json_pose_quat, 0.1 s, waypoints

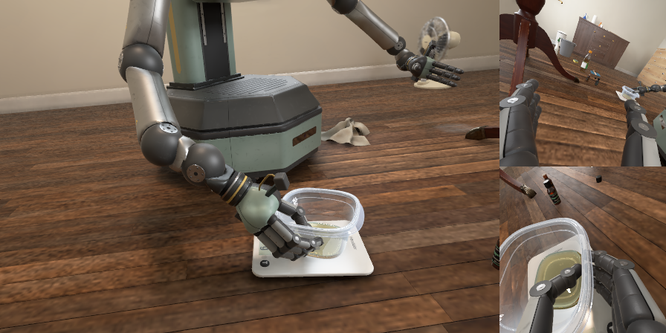R 488 -379 65, 70 34 -63, 27 -94 -21, 0, tips 0 -7 143, 23 7 145, 0 8 146, -23 8 145. L 504 495 235, 63 -77 -7, -73 -62 30, 126, tips 0 76 145, 23 -74 147, 0 -74 147, -23 -74 147. Camera 725 -811 430, -59 70 -40, 78 62 -7
{"right": {"position": [0.488, -0.379, 0.065], "rotation": [0.154, -0.898, -0.081, -0.403], "gripper": 0.000, "thumb": [0.000, -0.007, 0.143], "index": [0.023, 0.007, 0.145], "middle": [0.000, 0.008, 0.146], "ring": [-0.023, 0.008, 0.145]}, "left": {"position": [0.504, 0.495, 0.235], "rotation": [0.381, 0.700, -0.210, 0.565], "gripper": 0.126, "thumb": [0.000, 0.076, 0.145], "index": [0.023, -0.074, 0.147], "middle": [0.000, -0.074, 0.147], "ring": [-0.023, -0.074, 0.147]}}

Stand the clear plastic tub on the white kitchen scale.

{"right": {"position": [0.489, -0.379, 0.062], "rotation": [0.155, -0.898, -0.081, -0.403], "thumb": [0.000, 0.000, 0.139], "index": [0.023, 0.004, 0.144], "middle": [0.000, 0.003, 0.144], "ring": [-0.023, 0.003, 0.143]}, "left": {"position": [0.504, 0.494, 0.235], "rotation": [0.381, 0.700, -0.211, 0.566]}}
